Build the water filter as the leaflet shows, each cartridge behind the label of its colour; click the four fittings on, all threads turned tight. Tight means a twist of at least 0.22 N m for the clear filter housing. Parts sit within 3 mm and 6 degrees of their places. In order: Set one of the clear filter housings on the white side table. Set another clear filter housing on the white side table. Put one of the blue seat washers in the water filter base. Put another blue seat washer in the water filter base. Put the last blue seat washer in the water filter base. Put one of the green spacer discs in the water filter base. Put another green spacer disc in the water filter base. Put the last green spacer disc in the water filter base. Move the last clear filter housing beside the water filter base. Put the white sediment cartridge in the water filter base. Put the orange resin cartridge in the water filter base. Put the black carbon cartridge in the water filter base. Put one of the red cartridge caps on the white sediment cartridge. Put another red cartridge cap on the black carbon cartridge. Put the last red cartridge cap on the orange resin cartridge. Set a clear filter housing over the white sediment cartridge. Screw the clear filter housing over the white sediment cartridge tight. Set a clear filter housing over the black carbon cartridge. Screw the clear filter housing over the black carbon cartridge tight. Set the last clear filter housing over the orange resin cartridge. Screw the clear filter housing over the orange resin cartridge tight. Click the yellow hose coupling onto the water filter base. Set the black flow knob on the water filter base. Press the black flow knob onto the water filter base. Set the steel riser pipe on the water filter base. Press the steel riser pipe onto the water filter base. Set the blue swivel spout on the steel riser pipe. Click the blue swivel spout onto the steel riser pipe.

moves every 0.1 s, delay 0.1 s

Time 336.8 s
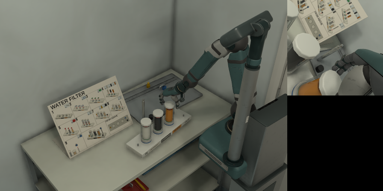C537 R533803625507599513412500548069t515504625i524589625m507589625e595678575

Rt500503500i500495500m500495500
Ri500495500m500495500
Rt500503500i500495500m500495500
Rt500503500i500501500m500499500
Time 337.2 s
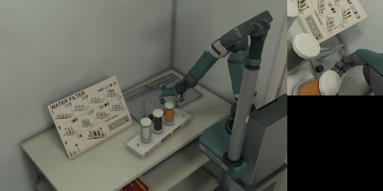C537 R533803625507599513412500548059t515508625i524582625m507583625e595678575

Rt500503500i500501500m500501500
Rt500504500
hold
Rt500504500
Rt500504500
Ri500497500m500497500
Rt501512499i499493500m500493499
Rt501519497i499490499m500490498
hold
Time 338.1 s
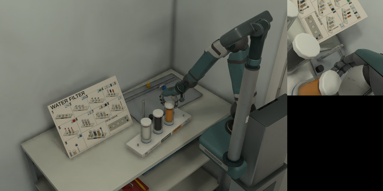C537 R533803625507599513412500548051t515515624i524581625m506581625e595678575

Rt501520496i499489499m499489498
Rt501520496
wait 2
R500499501497505502500
R500499501494510504500
R501499502493512505500
R502499502493513505500
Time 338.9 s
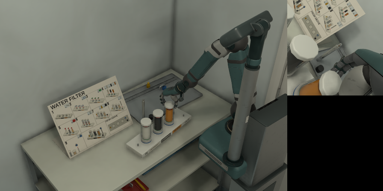C537 R533803624505599509416500554051t513515624i524580626m506581625e595678575

R502499503493514505500
R502499503493514506500t506520497
R502499503493513506500
R503499503494512505500t509521497
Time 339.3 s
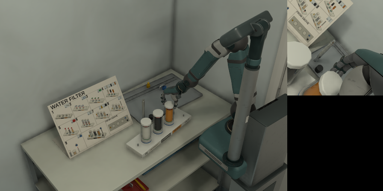C537 R533803624498600498427499569050t510515624i525580626m506581625e595678575

R503500502496508504500
Rt512521497
hold
Rt514521497
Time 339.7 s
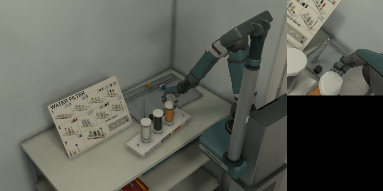C537 R532803624492599494435500576050t508515624i525579626m506581625e595678575

R502499502499502500500
R503500502498505502500t515521497
R503500503497509504500
R503500503497507504500t516521497i497491499
hold
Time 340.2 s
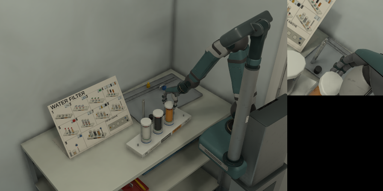C537 R532803624488599491440500580050t510515624i525579626m506581625e595678575

hold
Rt512516498i498493499m499491499
Rt504505500i499498500m500497500
Rt499499500i500501500m500501500
Rt499497500i500503500m500503500
Rt500495500i500505500m500505500
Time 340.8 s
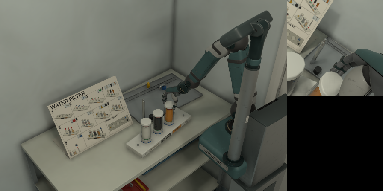C537 R532803624487599491441499581053t510513624i524581626m507583626e596678575

Rt503488500i500511500m500511500
Rt504490500m500506500
Rt504494500i499505500
R500499500500500500500t502499500
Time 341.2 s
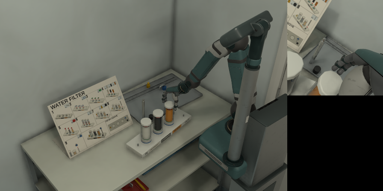C537 R533803625487599491442500581073t513503624i525591626m507591626e596678575

hold
R500500500
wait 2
R500494500t501500500
R501488500
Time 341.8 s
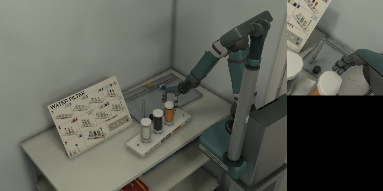C537 R533803625487599491442500581073t514503624i524591626m507591626e596678575

R501485500
R500487500
R500492500
R500497500
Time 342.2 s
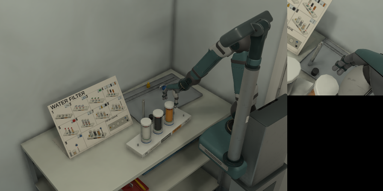C537 R533798625487599491442500581072t515503624i524591626m507591626e600677572

hold
hold
Rm500499500
Rt500497500i498504500m499487497
Rt500491500i495510499m498465482
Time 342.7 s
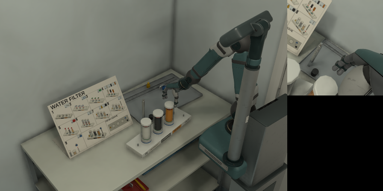C537 R533797625487599491442500581072t515503624i523591626m507590625e600677571

Rt500487499i493513498m499459463
Rt500488499i494510498m501468454
hold
hold
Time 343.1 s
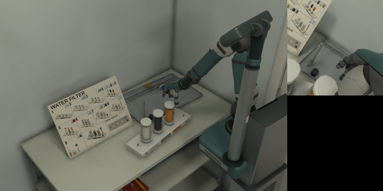C537 R533797625487599491442500581071t515489623i516605624m506545584e600677571

Rm500499495
hold
R499495502
R498486506
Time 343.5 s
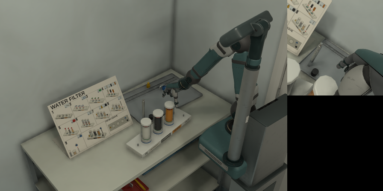C537 R533797625487599491442500581071t515488623i516605624m506543574e600677571

R494484517501500499500t500515502i499489502
R489490532502500498500
R485501543503499497500i500485501
R485509547503499496500i500489500
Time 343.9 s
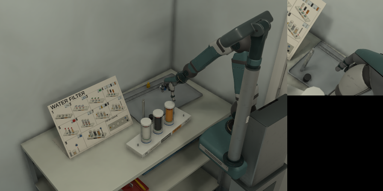C537 R530792634489599493442499581055t515499624i515595626m506543574e600677572

R485513547503499497500t500506500i500490500
R486514547504499497500t500501498i500490499
R486515548504498497500t500500498i500490500
R485515548504498497500t500506499i500489500
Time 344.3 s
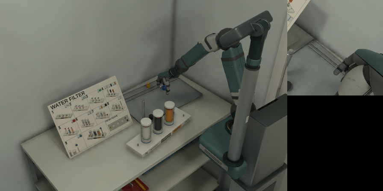C537 R523797654495600497440499580041t515506625i515581625m506543574e589683586

R485514548504497497500t500510500i500488500
R485514548504497497500t500511500i500489500
R485515547503497497500t500510500i500494500
R485515547503497497500t500510500i500497500
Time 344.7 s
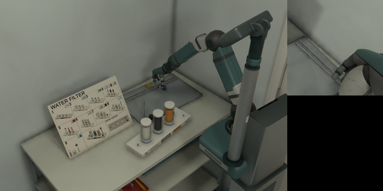C537 R517804675500600502437499577026t515515625i515568626m506543574e581692600

R485514547504497497500t500510500
R485514547504496497500t500501499i500496499
R485515548503496497500t500506498i501490497m500500498
R485515548503496497500t500503499i500497499m500501500
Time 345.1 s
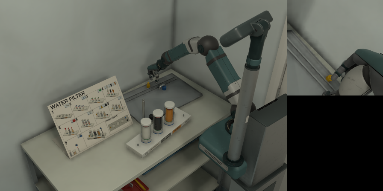C537 R511810694505600506433499574016t515523624i515566625m506543574e574706612

R485517546503496497500t501511498i501493498m500500498
R485519543503496497500t501515497i501489497m500500497
R488521536503497498500t501516496i502486496
R492521524503498499500t499496502i499506502m500500502
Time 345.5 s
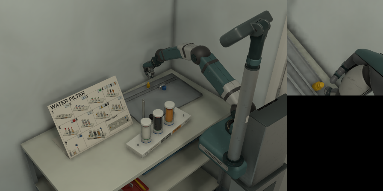C537 R505817713511599509429501570000t516535622i517555622m506543571e568725624

R496516512t499489503i498514504m500500502
R499507504501499500500t499489503m500500502
R500501501m500500502
hold
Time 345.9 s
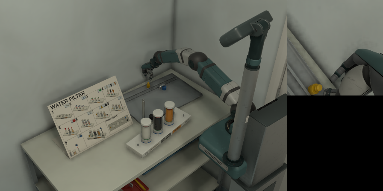C537 R503823718511599511428500569010t515528624i515565625m506543573e567736628

Rm500500501
R499504500
R499512500
R500517500
R500518500
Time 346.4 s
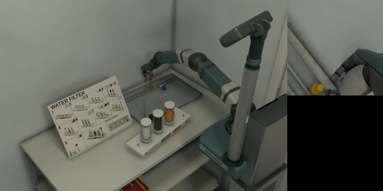C537 R503825718511599511428500569012t515527624i515566625m506543574e566738628

R500517500
R500517500
R500512500
R500506500
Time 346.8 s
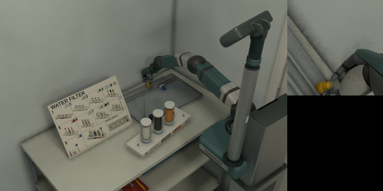C537 R503832718511599511428500569012t515527624i515566625m506543574e566743629

hold
hold
Rt500505500i500495500
hold
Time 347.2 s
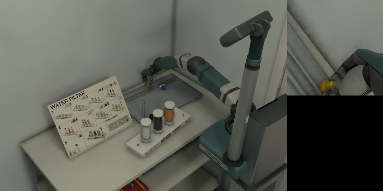C537 R503834718511599511428500569012t515527624i515566625m506543574e566744629

Ri500494500
Rt500504500i501494500
Rt500504500i501494500
Rt500504500i500499500
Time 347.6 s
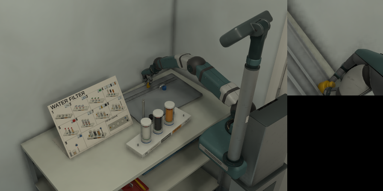C537 R503834718511599511428500569004t515532624i516560626m506543574e566744629

Rt500502499i500496498
Rt500506498i501492497m500500497
Rt501508497i502489496
Rm500500497
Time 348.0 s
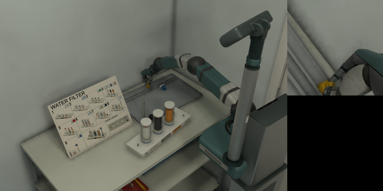C537 R503834718511599511428500569002t515533624i516558625m506544573e566744629

Rm500500497
Rm500500497
Rt500508498m500500497
Rm500500497
hold
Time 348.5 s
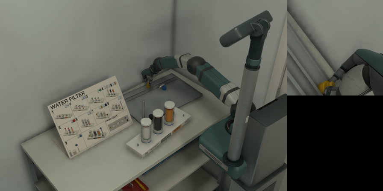C537 R503834718511599511428500569002t515534624i516558625m506544569e566744629

R503494498i501491497m500500497
R507484496500501500500
R515474492m500500497
R526469486500502500500
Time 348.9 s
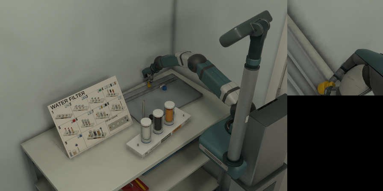C537 R505830717511599512428500570002t515534624i516557625m506544566e566740628

R535469482500503500500
R540470479499504500500t501509498m500501498
R542472478499504500500
R543473478499504499500
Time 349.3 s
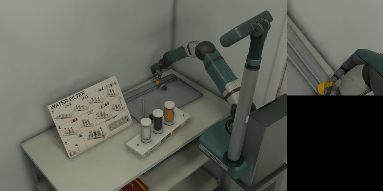C537 R519817709511599511432499573002t515534624i516557625m507545563e573719623

R543473478499504499500
R543473478499504500500
R543473478500505500500
R543474478499505500500
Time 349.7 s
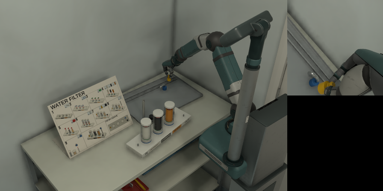C537 R537805699512599511436499577002t515534624i516557625m507545563e584701614

R543473478499505499500
R543473479499505499500
R543474479499506499500
R543474479499506500500
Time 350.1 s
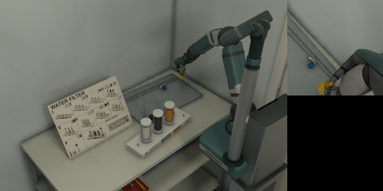C537 R555794690513599510442499582002t515534624i516557625m507545563e594688601

R538476481499506500500
R531481485499505500500t502509497i501492498
R521488491500503499500
R511494497
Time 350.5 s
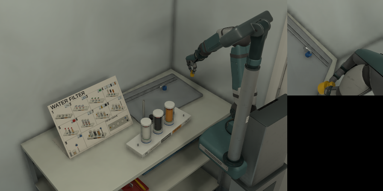C537 R569785682513599508449499586002t515534624i516558626m507545563e602681588

hold
hold
hold
hold
B499500500
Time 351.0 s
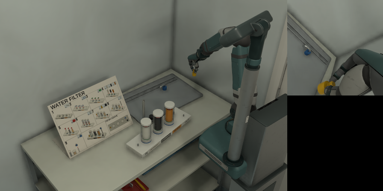C537 R570784681514599508449500586002t516535624i516558626m507545562e604680586

B492500502
R500500500 B479500506
B463500511
B451499515
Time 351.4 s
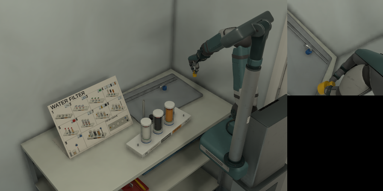C537 R571785679514599508449500586002t516535624i516558626m507545562e606680583

B444499518
Rt501507498i502490497 B442499518
B444499516
B451499514
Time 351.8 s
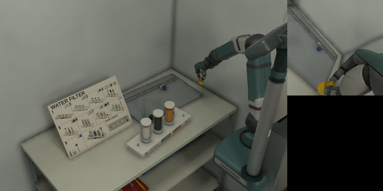C537 R579784658513599509445500583002t516534624i516558626m507545562e618680565

B462500511
B476500506
B491500504
B500500509
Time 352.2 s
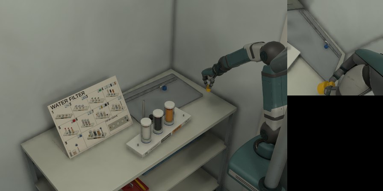C537 R586784642513599510442499581002t516534624i516558626m507545562e627680551

B502500520
R499500500 B500500533
R500499498 B500500545
B500500555
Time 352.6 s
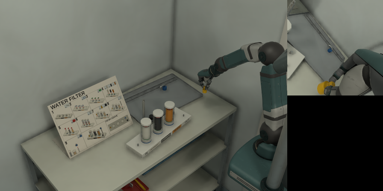C537 R579785639512599510437500578002t516534624i516558626m507545562e625680550

B500500564
R499500500 B500500570
R500499499500500500500 B500500575
B500500578
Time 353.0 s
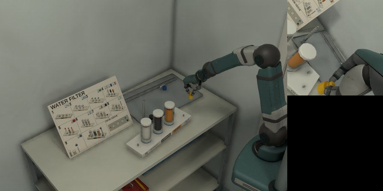C537 R557784624510599512424500565002t516534624i516558626m507545562e619680545

B500500579
B500500577
B500500573
B500500567
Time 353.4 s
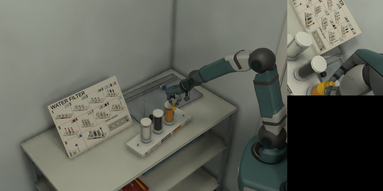C537 R534784600507599514411500546002t516534624i516558626m507545562e613680538

B500500559
B500500550
R500500500 B500500539
B500500527
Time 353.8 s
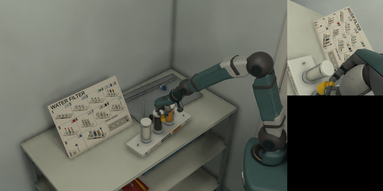C537 R521784579505599515404500530002t516534624i516558626m507545562e609680531

R500500501 B500500515
R501500501 B503500505
B513500500
B528500498
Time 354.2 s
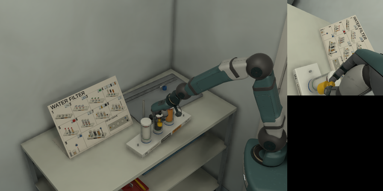C537 R517784572504599516403500524002t516534624i516558626m507545562e608680529

B542500499
R496502501 B552500499
B558500500
B561500500
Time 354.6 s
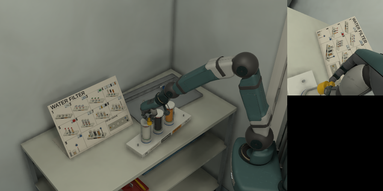C537 R501784574504599516403500525002t516534624i516558626m507545562e592680531

B559500500
B554500500
B544500500
B532500500
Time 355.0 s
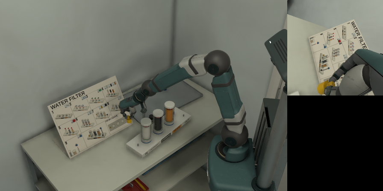C537 R476785578504599516403500525002t516534624i516558626m507545562e568680535

B518500500
hold
hold
hold
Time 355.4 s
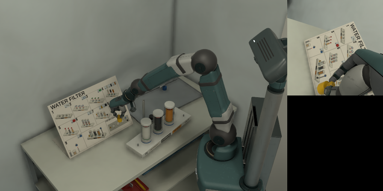C537 R467785580504599516403500525002t516534624i516558626m507545562e559680536

hold
hold
R508497501500501500500t502508498i501491497
R518494503500502500500
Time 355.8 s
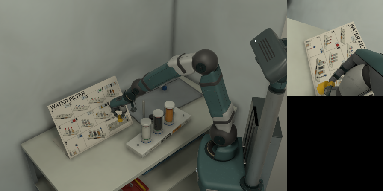C537 R468785580504599516403500525002t516534624i516558626m507545562e559680536

R528490504500504500500
R534489505500505500500
R537488506500505500500
R536488506500505500500
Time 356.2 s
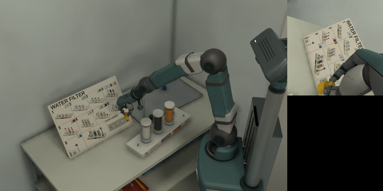C537 R478781581504599515404500530002t517534624i516558626m507545562e568677533

R530490505500505499500
R523492505500504499500
R512496503
R505499502
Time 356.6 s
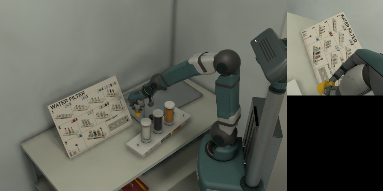C537 R491777583505599515407499536002t517534624i516558626m507545562e578676528

hold
R500500501
R500498500
R500488500
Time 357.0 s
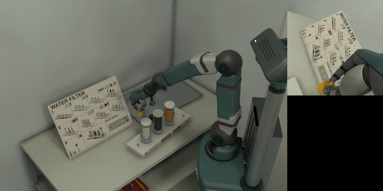C537 R492776583506599515407500536002t517534624i516558626m507545562e579675527

R500478500
R499482499
R498496497500500501500
R497521496
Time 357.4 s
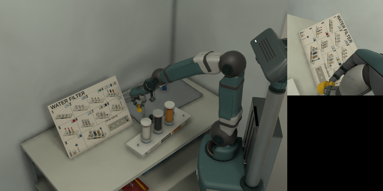C537 R492770583506599515407500536002t517534624i516558626m507545562e582675525

R497543495500500501500
R497553494500500502500
R497554493500499502500
R498554493500499502500
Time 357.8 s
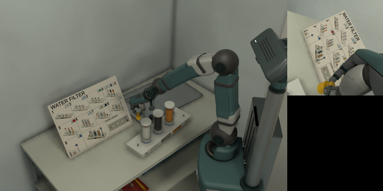C537 R491785581504599515407498536002t517534624i516558626m507545562e574676530

R498554493
R498553495
R499551497500500501500
R500543499
